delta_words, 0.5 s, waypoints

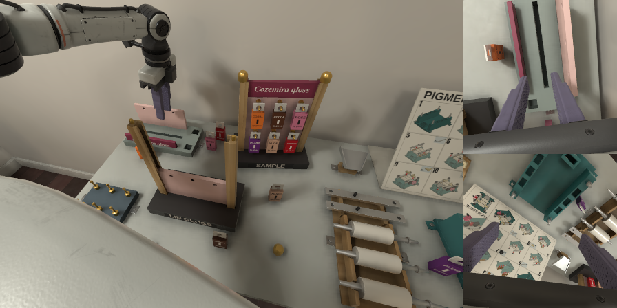R 630 226 85, -4 94 34, -95 7 -29, 128. L -221 413 546, -15 99 2, 22 1 97, 36. Base. Head 28 49. Camera 555, 0 75 66, 100 0 0

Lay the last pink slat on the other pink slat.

R right 0 tipaway 0 L left 44 down 30 away 67 tipaway 1 tipleft 1 B500500500
